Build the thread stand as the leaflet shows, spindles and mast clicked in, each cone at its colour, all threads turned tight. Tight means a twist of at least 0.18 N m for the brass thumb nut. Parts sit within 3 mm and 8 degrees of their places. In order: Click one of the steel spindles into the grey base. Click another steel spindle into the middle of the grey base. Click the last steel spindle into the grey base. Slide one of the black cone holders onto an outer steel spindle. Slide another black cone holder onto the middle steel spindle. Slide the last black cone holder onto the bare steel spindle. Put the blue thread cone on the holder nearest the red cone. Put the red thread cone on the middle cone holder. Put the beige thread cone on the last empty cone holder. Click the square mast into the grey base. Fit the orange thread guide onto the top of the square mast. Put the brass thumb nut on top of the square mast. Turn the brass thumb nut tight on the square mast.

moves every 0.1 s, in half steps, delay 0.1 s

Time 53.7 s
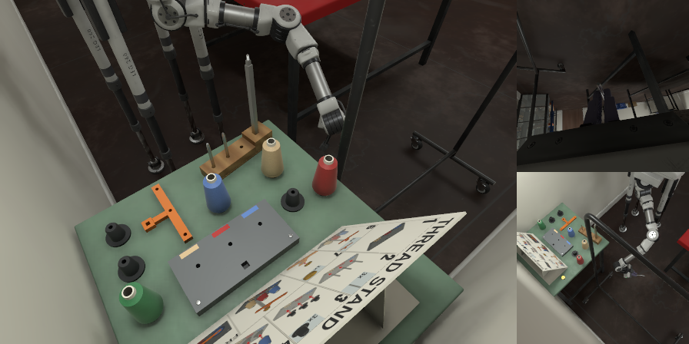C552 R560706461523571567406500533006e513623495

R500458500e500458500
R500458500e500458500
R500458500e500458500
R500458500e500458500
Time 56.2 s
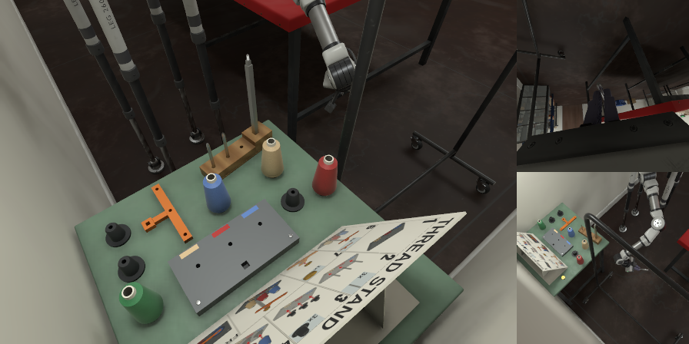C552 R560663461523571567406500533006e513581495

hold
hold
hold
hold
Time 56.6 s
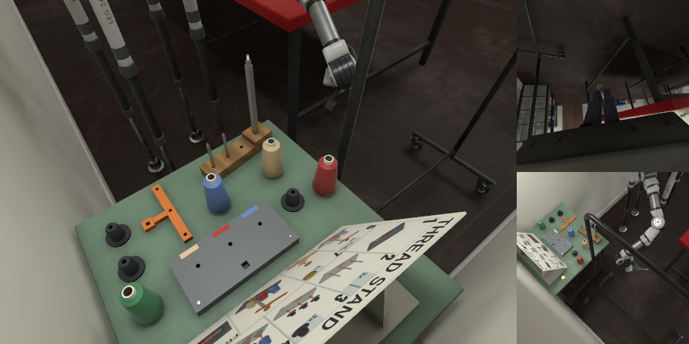C552 R560663461523570567406500533006e513581494

R491482492492498502500
R482466483484496503500
R473446473474494504500
R465434467466490506500
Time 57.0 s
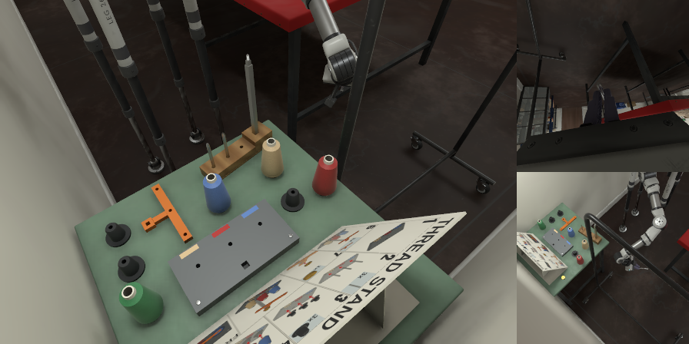C552 R558659458521576562405501532006e513577500

R463426463463490507500e501454556
R463424461463490509500e500444548
R460424460465490509500e497456545
R460424460463490507500
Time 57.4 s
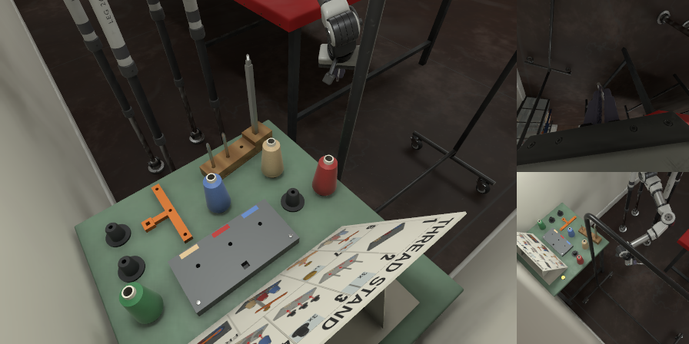C552 R550643451513590542403503525006e513567510

R460424460463490507500
R462422459463490507500
R462422457463490509500
R462424457463492509500
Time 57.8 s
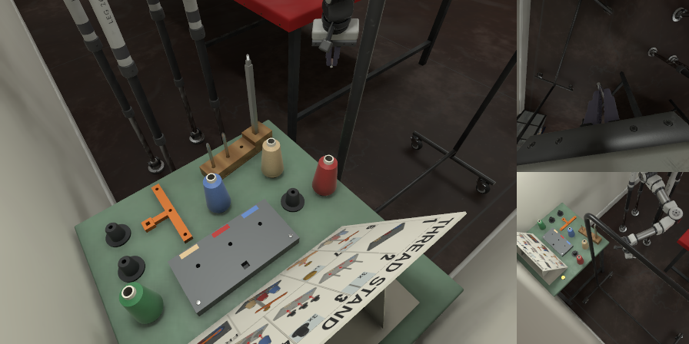C552 R541627442506598517402503517006e512565520

R461426454463494509500
R462428451463496509500
R463430447463498509500
R463434442461500510500
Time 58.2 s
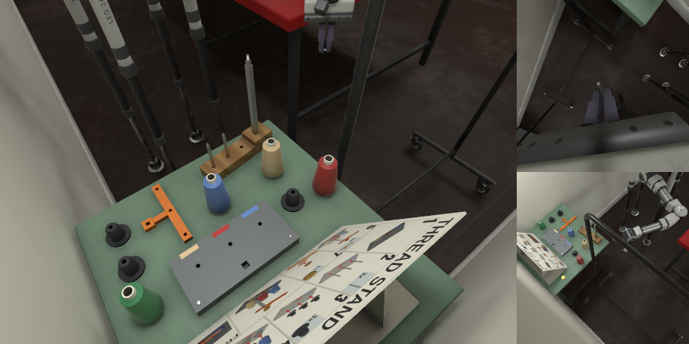C552 R533612433500600491401501513006e510565525

R462438438461504510500e497528503
R463440436463506509500e499532496
R462446432463508507500
R464450430463512507500
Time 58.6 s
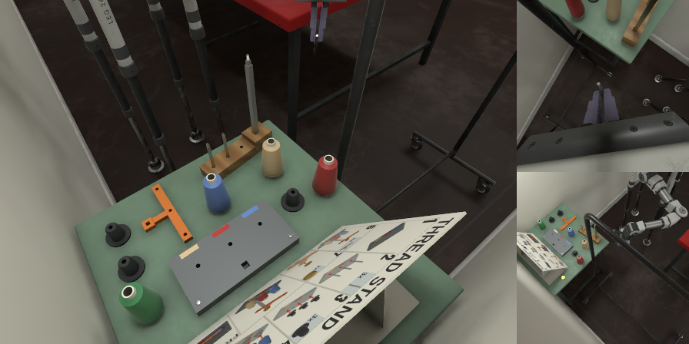C552 R525599420492593465401498516006e510571524

R466452429463514509500
R467454428465514509500
R464456425464514507500
R463458419464516507500
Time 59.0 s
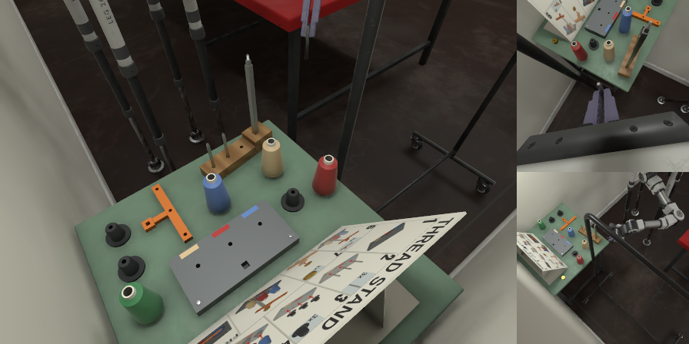C552 R517588404481579442404497527006e510577519

R459464408467516508500
R458472398469516508500
R458484390475516508500
R459494389481516506500
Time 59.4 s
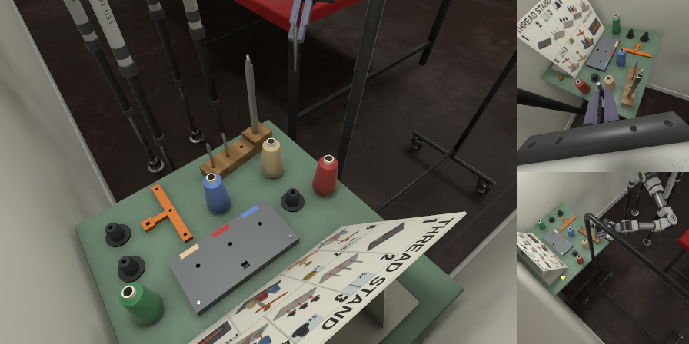C552 R508581384470564429408499539006e512583505

R462504390487514504500
R464514392492514500500
R466520391496512501500
R468524390496512501500
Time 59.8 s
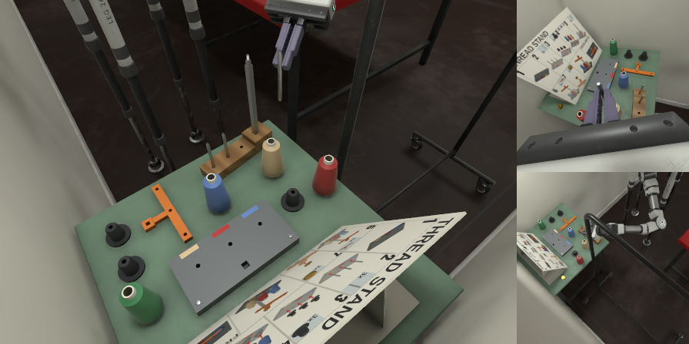C552 R501583364461558429412500547006e512584485

R469532394496510501500
R471542398498510501500
R473558406498508501500
R477574417
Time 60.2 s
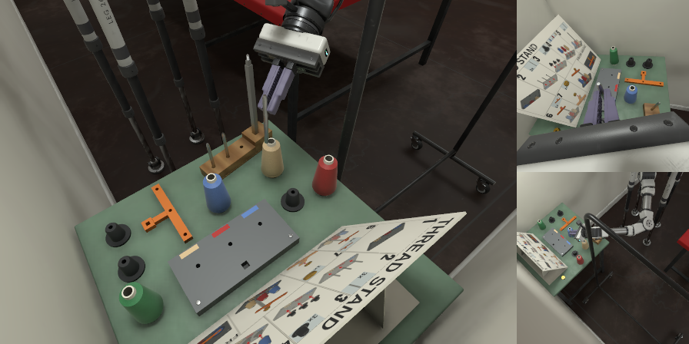C552 R494592340454556431416500555006e507584466

R482590434497502499500
R487600452
R492602467
R494592479
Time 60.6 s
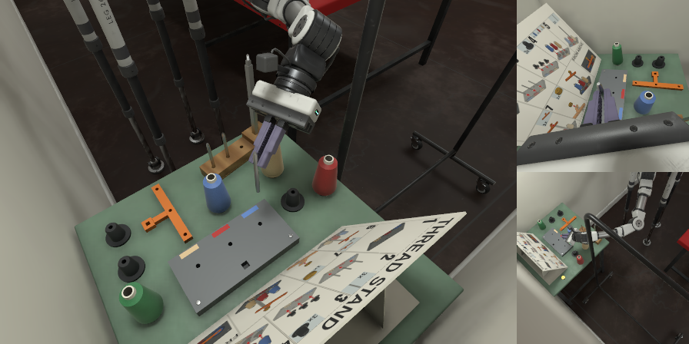C552 R491611328454555431417501556006e501591457

R497572490
R499548498
R503526501
hold
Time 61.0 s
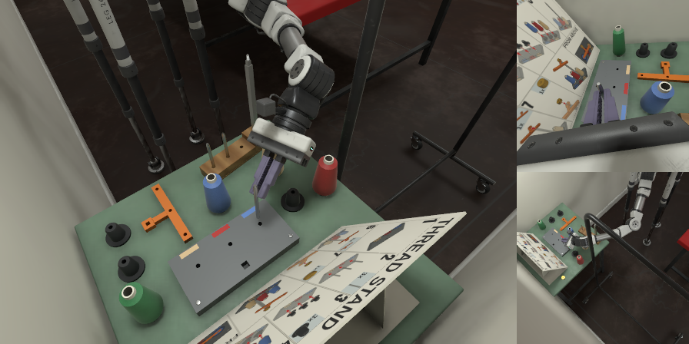C552 R491622327454556431417501555006e498596456

R500500500
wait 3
R500498500
R501498497
hold
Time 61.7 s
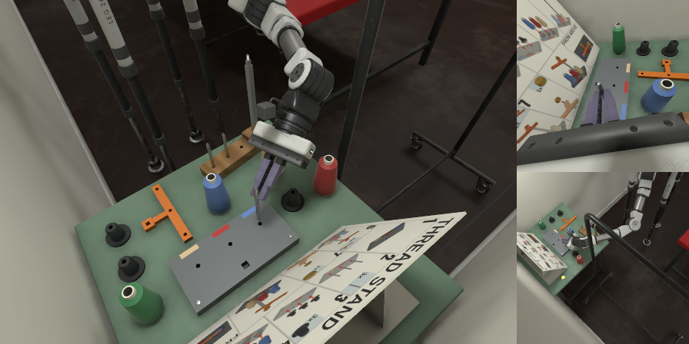C552 R491622327454556431417501555006e498596456

hold
hold
R499514503504500499500
R497528503508500500500
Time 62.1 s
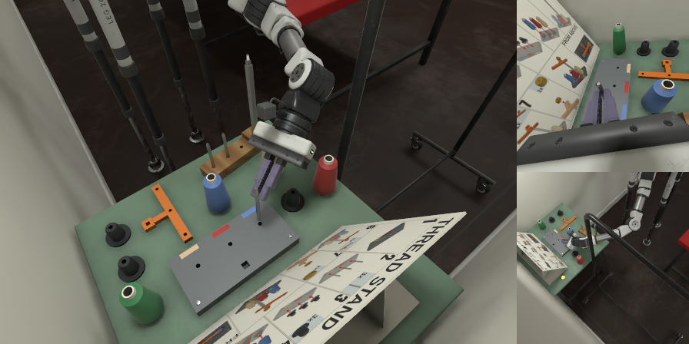C552 R491623327454556431417500555006e498596455

R497530503
R498524501504500499500
R500518500
R500514500
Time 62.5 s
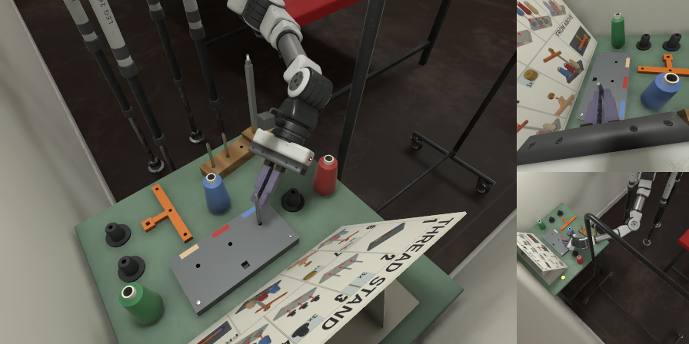C552 R490628327455559433417499555006e497597455

hold
hold
hold
R500508500
R500514500
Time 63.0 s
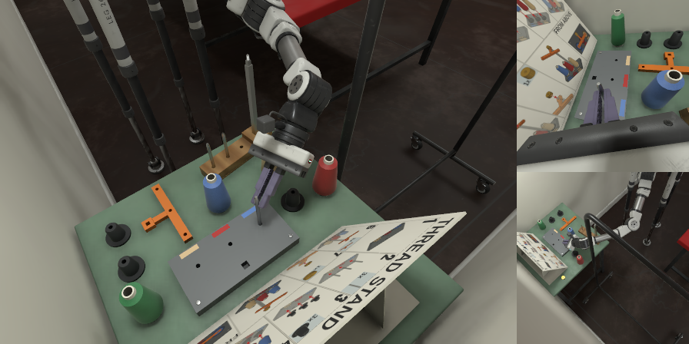C552 R490629327455559433417499555006e497597455

R500512500
hold
hold
R502510499
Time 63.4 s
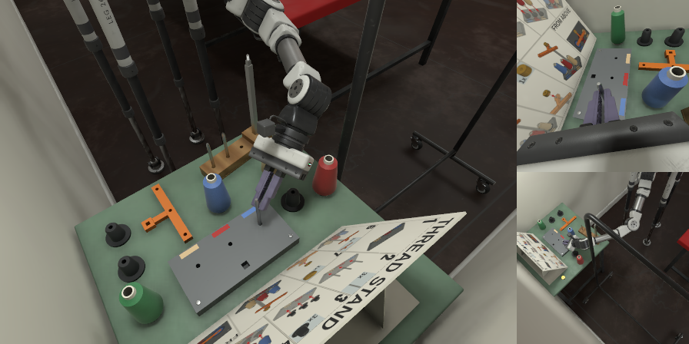C552 R490631327455559433417499555007e496598454

R502520499
R500524500
R501524502
hold
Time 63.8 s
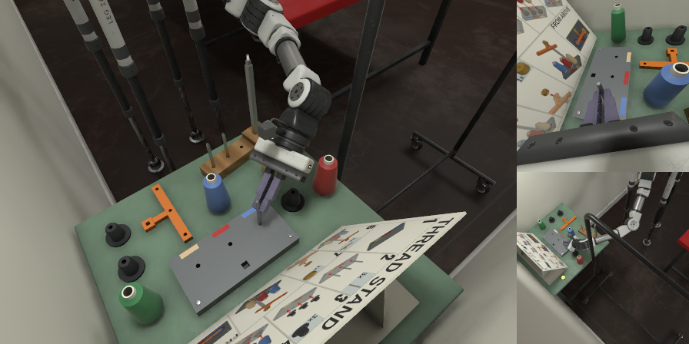C552 R491633327455557432417500555007e495599454

hold
R500510500
R500498500
R500496500
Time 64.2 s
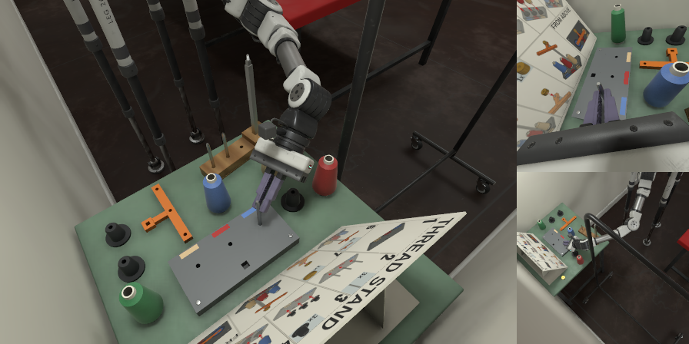C552 R491633327455558433417499555007e496599454

hold
hold
R500496500500500500519
hold
hold
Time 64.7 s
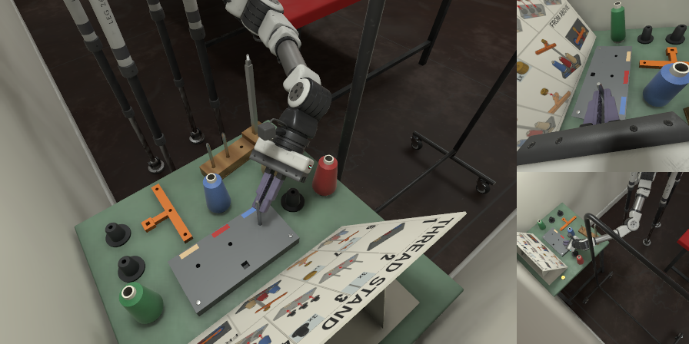C552 R491633327455559433417499555007e496598454

hold
hold
hold
R500500500
hold
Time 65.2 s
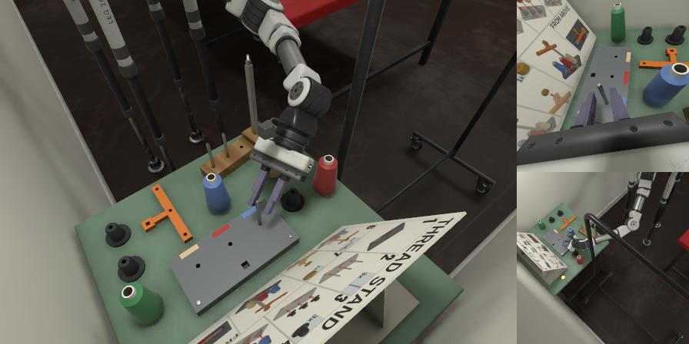C552 R491633327455559433417499555026e496598454

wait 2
Re514474504
R500498500e525450505
Re528438502
Re522442497
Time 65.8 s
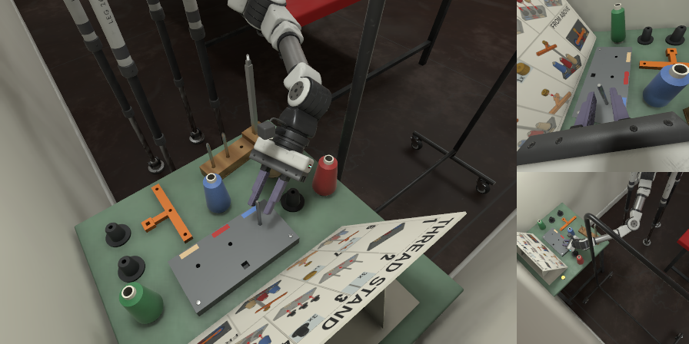C552 R491632327455559433417499555026e500590455

Re518444497
R500500500498500501500e515442493
Re510444493
Re506448492
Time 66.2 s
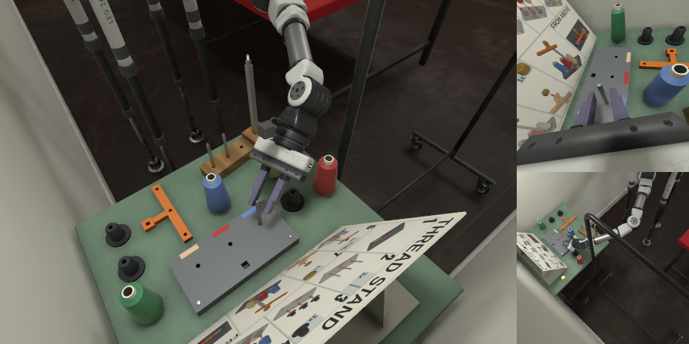C552 R491633327455559433417499555026e503579454

Re502450487
R500498500e500450485
Re497452484
Re495458485
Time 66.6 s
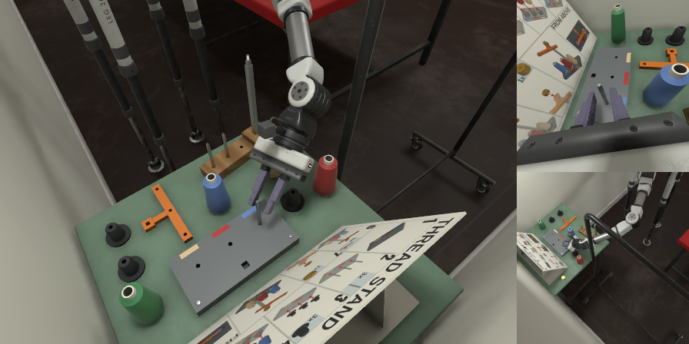C552 R491633327455559433416499555026e503568451

Re494464487
hold
hold
hold
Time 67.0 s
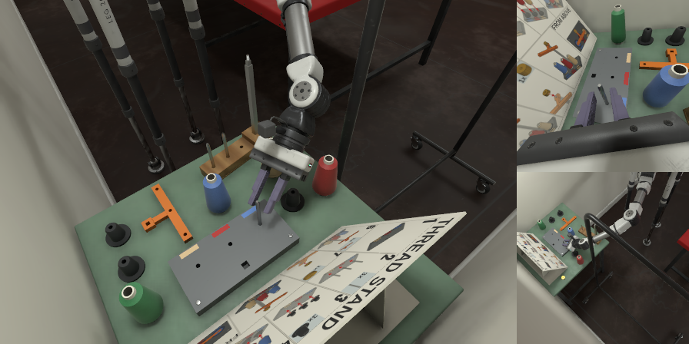C552 R491633327455559433416499555026e502564449

R503476503
R504450507500500500506
R504426511
R496420516500496500500
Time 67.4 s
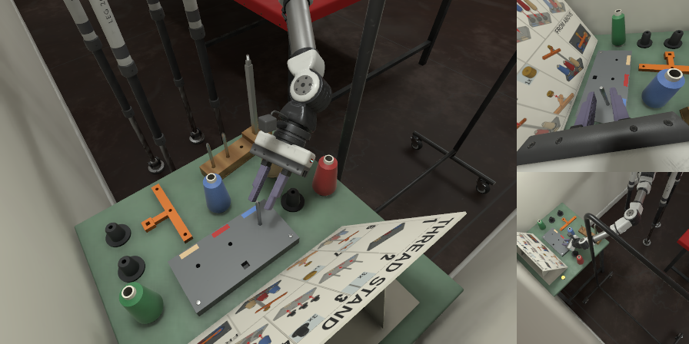C552 R491624329455559433416499555026e504558451

R477426520498486501500
R449438526496476501500
R430442532496468501500
R423444534496464501500
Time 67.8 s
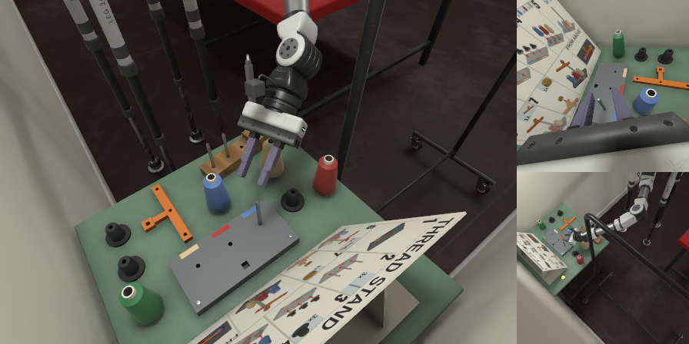C552 R485612333464558427410500544032e505539460

R430454536496466501500
R443470539496470501500
R463496551498472501500
R476520566497472499500e485462519
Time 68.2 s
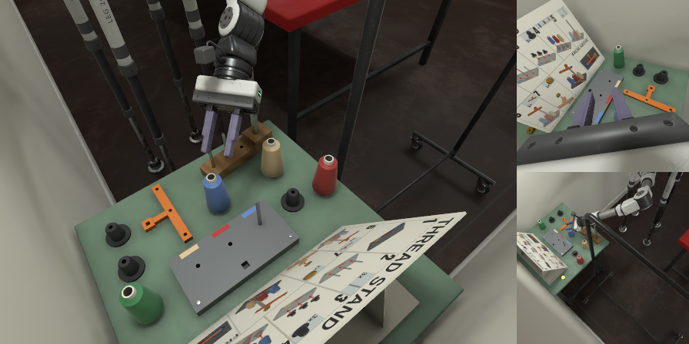C552 R472603341482555419402500522032e497518462

R486538582497468499500e513500534
R490548595498466501500e531532541
R491552601498464501500e548560548
R491554599496464501500e558594553
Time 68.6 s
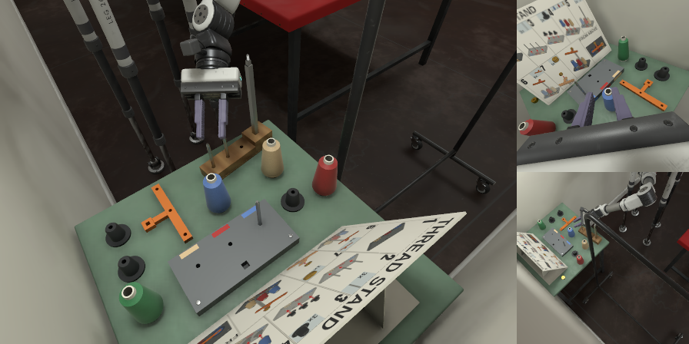C552 R469613362504554416400500496032e503523470

R498558595498466501500e553610549
R503560585498468501500
R506564561497476499500
R506564532497484499500
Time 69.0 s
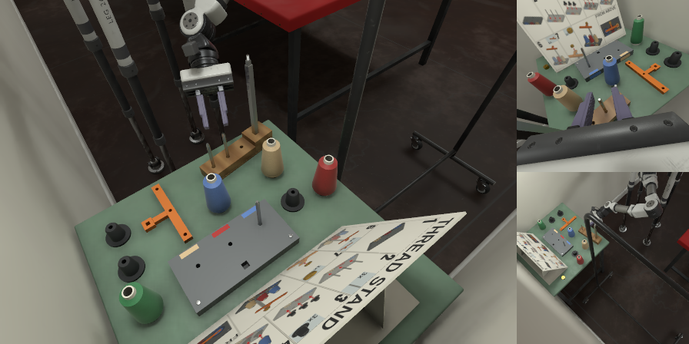C552 R469624378521554418403500475032e511543477

R505558509500492500500
R503544497
R503526495
hold
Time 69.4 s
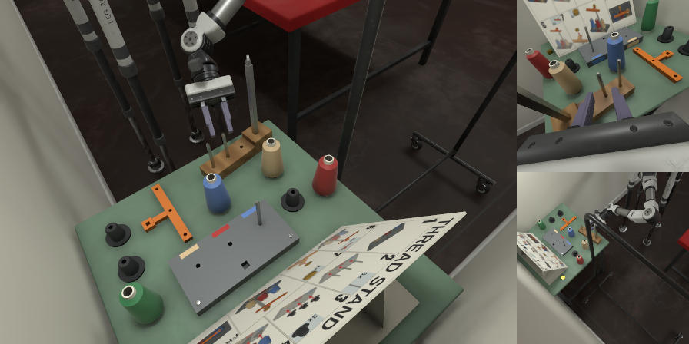C552 R470634380525553419404500471032e512553475

hold
hold
R505504484
R510510470
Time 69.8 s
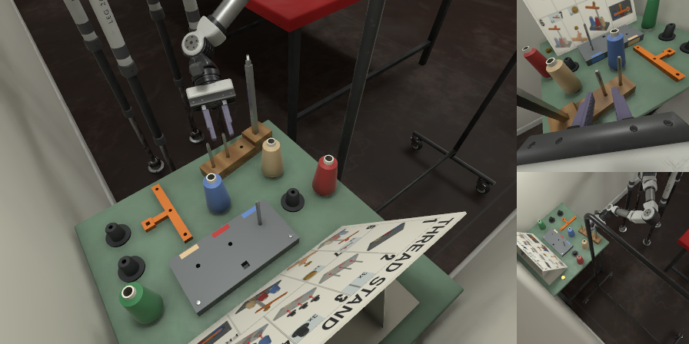C552 R470635380525553419404500471032e512553475

R510516464
R510516464
R510512470
R506508477
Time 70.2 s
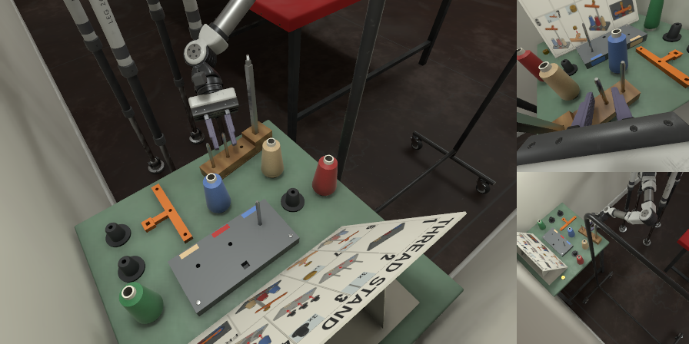C552 R472638372525553419404500471032e511555470

R503504489
hold
hold
R500500500500500500468
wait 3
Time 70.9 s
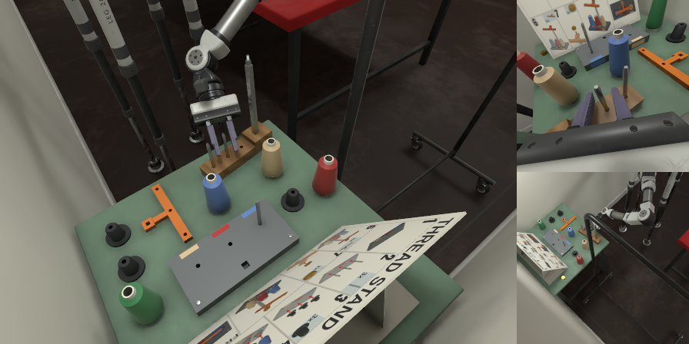C552 R473639370525553419404500471032e511556469

hold
hold
hold
hold
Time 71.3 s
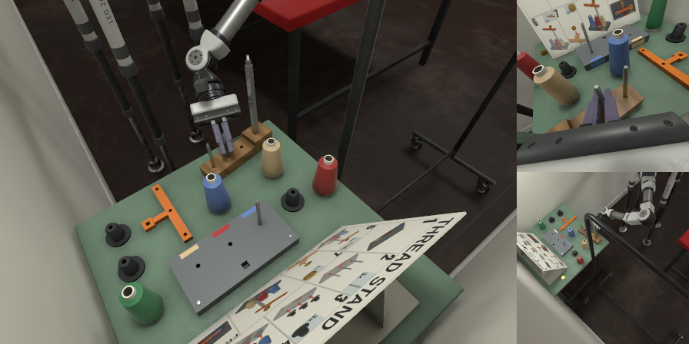C552 R473639370525553419404500471007e511556469

R500496500
R500478500
R502458499
R501446491500496500500
R504440480500490500500
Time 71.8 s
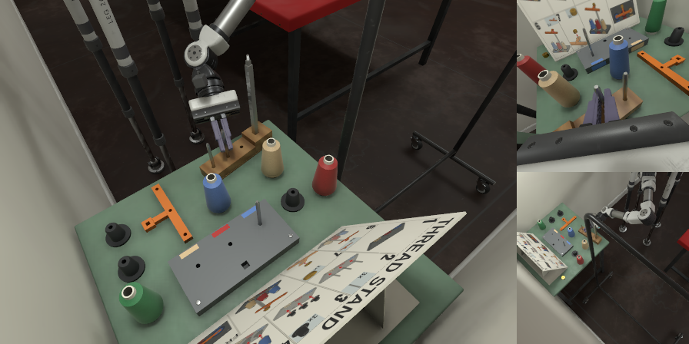C552 R473633370525553419404500470007e511550470

R507438456500480500500
R509436434500470500500
R509436422500464500500
R511440421500462500500
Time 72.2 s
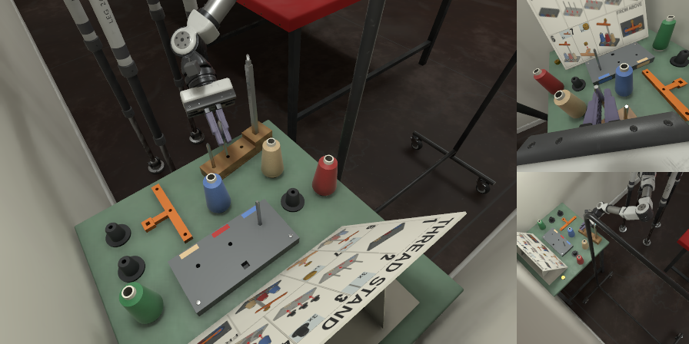C552 R474619358540553426412500452007e505543458

R512450423499462498500
R512460423499464498500e449498417
R509476422500464500500e445508417
R509488422500464500500
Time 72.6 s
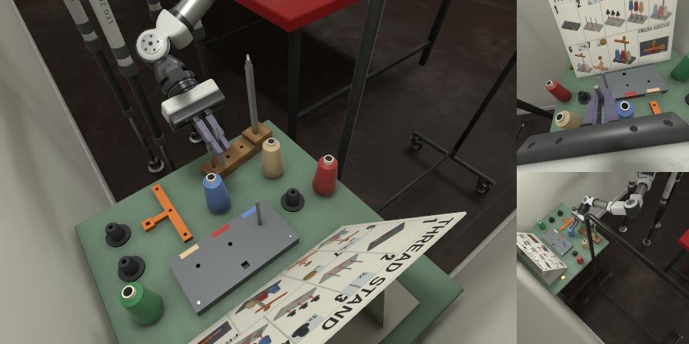C552 R476611344557553437425500434007e495542441

R510504424500464500500
R511516426499464498500
R509528426499464498500
R507534429499466498500
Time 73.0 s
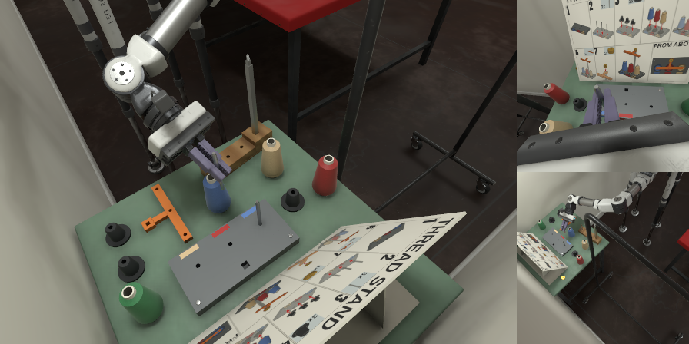C552 R478612328571553454445501416007e480551424

R506538439500470500500
R506544452500476500500
R505558469497486499500
R504568484497494499500
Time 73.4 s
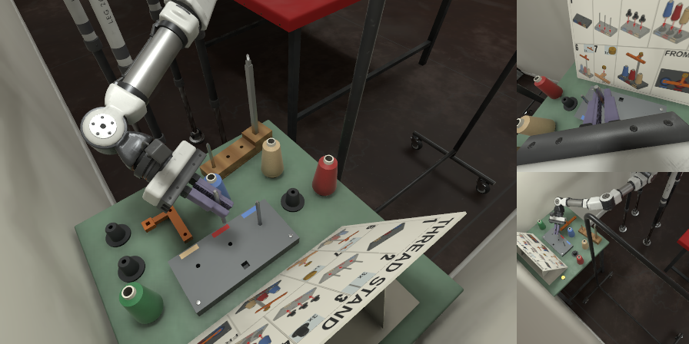C552 R479620316579554470464501407007e464563414

R503562495e478538490
R501544497e486522496
R502524499e492508496
Re497502499
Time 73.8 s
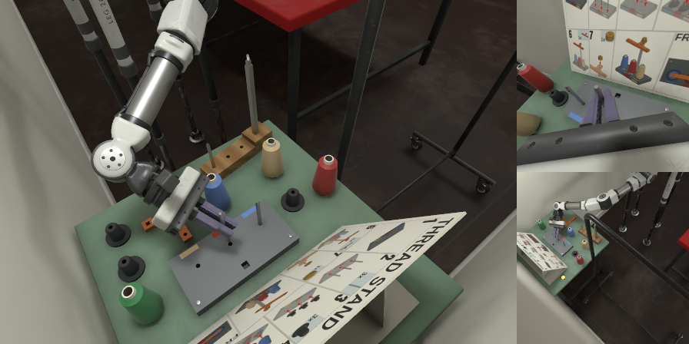C552 R479631315579553470465500406007e460569412

R500500500
hold
R500502500
R500508500
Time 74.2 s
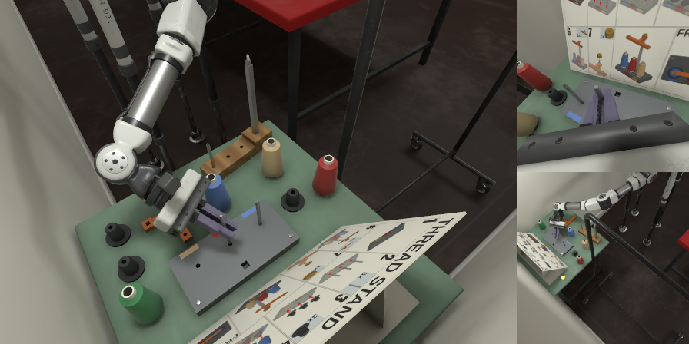C552 R479632315579553470465500406007e460569412

R501514502
R501518502
R501518502
R500524500
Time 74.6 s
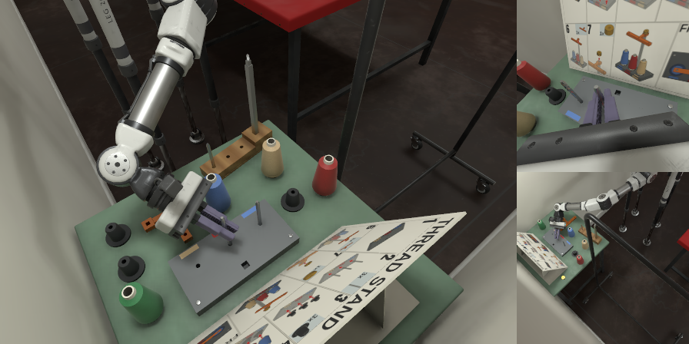C552 R479634315579553470465500406007e460571412

R500530500
R500532500
R500528500
R500524500
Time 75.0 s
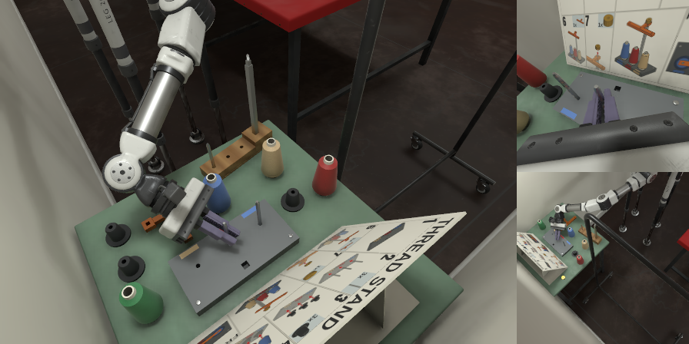C552 R479639315580552470465500406007e458574412

R500526500503500501500
hold
hold
R500510500
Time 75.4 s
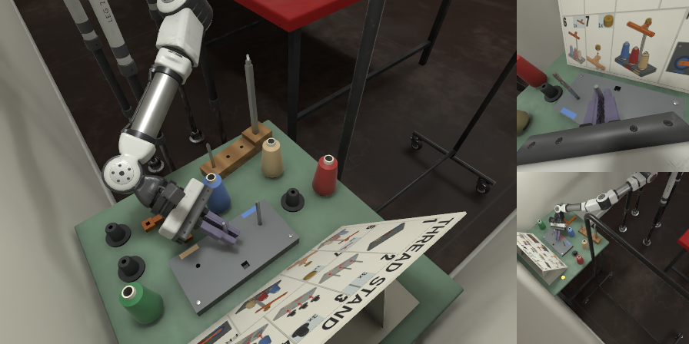C552 R479639315580552470465500406007e457574412

R500498500
R500496500
R500494500
hold
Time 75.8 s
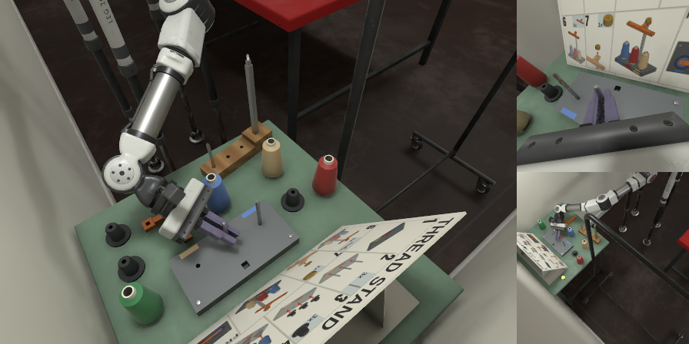C552 R479639315580553470465500406007e458574412

hold
R500494500500500500519
hold
hold
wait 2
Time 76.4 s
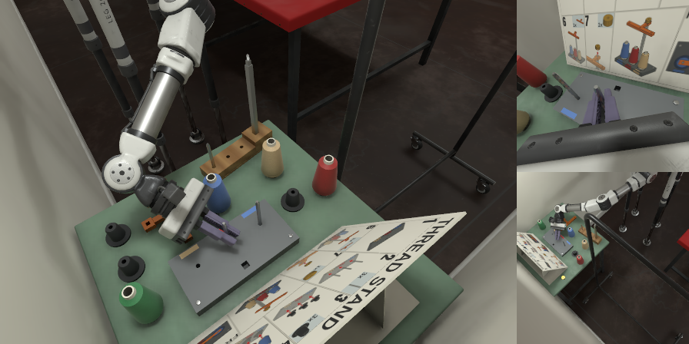C552 R479638315580553470465500406022e458573412

hold
R498492501
R495470504
R489446505
